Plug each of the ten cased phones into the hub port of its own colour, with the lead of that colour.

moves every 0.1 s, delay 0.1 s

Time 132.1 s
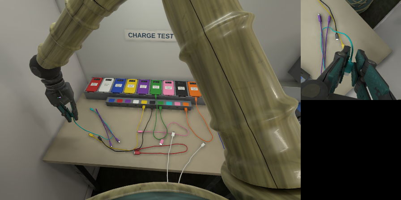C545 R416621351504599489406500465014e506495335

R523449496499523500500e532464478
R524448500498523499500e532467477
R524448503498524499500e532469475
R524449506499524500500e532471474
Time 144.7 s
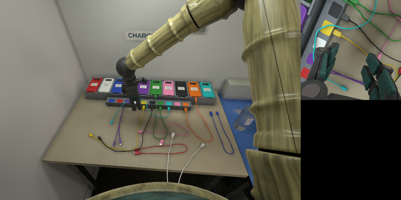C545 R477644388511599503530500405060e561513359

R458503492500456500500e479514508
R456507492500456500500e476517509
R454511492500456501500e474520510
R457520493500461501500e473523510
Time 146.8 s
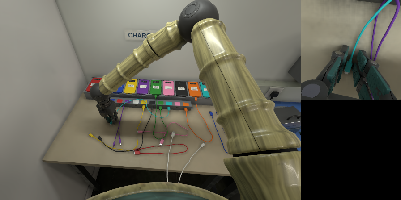C545 R445668382504599511596500472021e536536368

R500501500501500500478
hold
R500501500500500500500
hold
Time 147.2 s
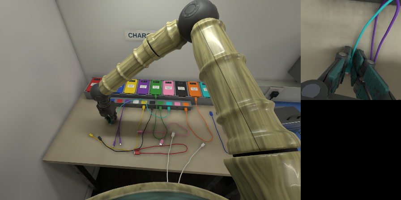C545 R445668382503599511596500472011e536536368

hold
hold
R501491498
R502480496
R506466491e514476493
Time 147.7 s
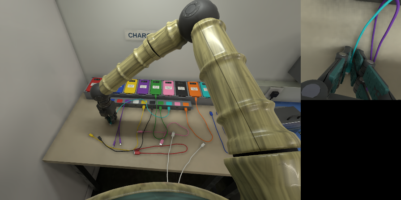C545 R445667381503599511596500472011e537535368

R511458486e521471491
R515454483e525467489
R519454480e528467487
R522455478499502500500e530467485
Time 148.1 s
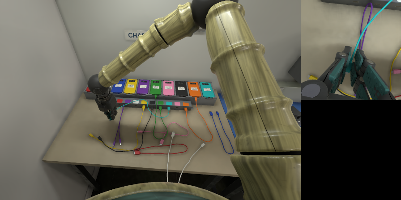C545 R451648375503599512596501472011e548519362

R524456477499504499500e530468483
R524456476499509499500e529468481
R524457476499515500500e528468479
R525457476499520500500e528468477
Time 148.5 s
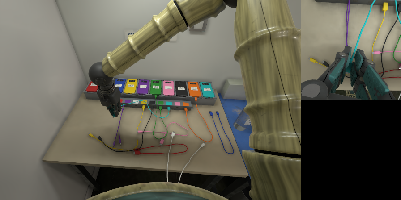C545 R460631366504599511594501465011e558508356

R525458476498523500500e528469475
R525458476498525500500e527470473
R526457476498527500500e529470470
R528459476498528500500e531471468
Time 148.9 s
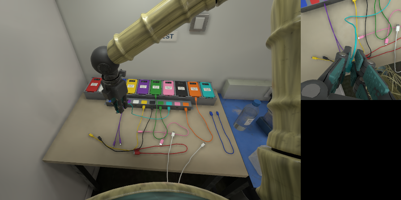C545 R471613356505600508578501437011e570494345

R532462477499530500500e534474466
R537466480499532501500
R542470482498533501500
R547476485499533501500
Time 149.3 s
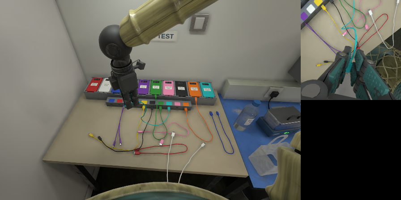C545 R487595345506600503537501407011e591481325

R550483488499534500500e548490461
R552489491499535501500e549496462
R554493494500535501500e548499460
R555496495500535500500e547502459
